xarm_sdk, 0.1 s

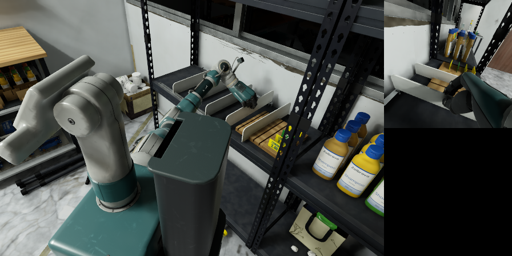R -137 -766 735, -33 -30 -89, -82 56 11, 0, tips 14 40 124, 23 54 125, 6 54 125, -10 43 56, -22 42 51. Base. Camera -159 205 1360, 23 -73 -64, -95 -32 1
arm.set_servo_cartesian([-136.6, -765.7, 735.0, 172.7, -25.6, -121.4])
arm.set_gripper_position(0)
arm.move_thumb(14.5, 40.1, 124.2)
arm.move_index(23.2, 54.2, 125.4)
arm.move_middle(6.0, 54.1, 125.1)
arm.move_ring(-10.0, 42.8, 56.1)
arm.move_little(-21.9, 41.9, 50.8)
base.move(0.0, 0.0, 0.0)

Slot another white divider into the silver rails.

arm.set_servo_cartesian([-134.9, -763.4, 731.9, 172.7, -25.7, -121.4])
arm.move_thumb(15.8, 56.2, 118.2)
arm.move_index(21.6, 46.3, 122.4)
arm.move_middle(5.6, 46.9, 121.7)
arm.move_ring(-10.2, 42.7, 56.0)
arm.move_little(-21.3, 41.0, 51.5)
